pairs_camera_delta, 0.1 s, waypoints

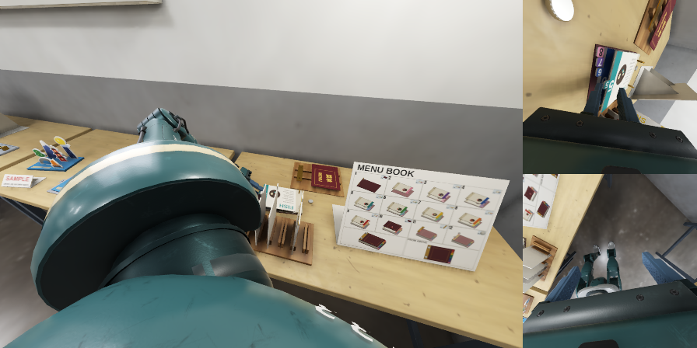R 390 150 47, 0 76 64, 52 55 -65, 110. L -14 75 772, 81 52 28, 57 -58 -59, 28. Base. Head 59 40. Camera 602, 0 -76 -64

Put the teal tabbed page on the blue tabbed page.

R: position x=+0 y=+0 z=+0 | L: position x=+0 y=-29 z=-28 rotation rx=+4.8 ry=+7.7 rz=+6.8 grip=+3 | base forward=+0 left=+0 turn_left=+0.0 | head pan=-1.0 tilt=-0.2
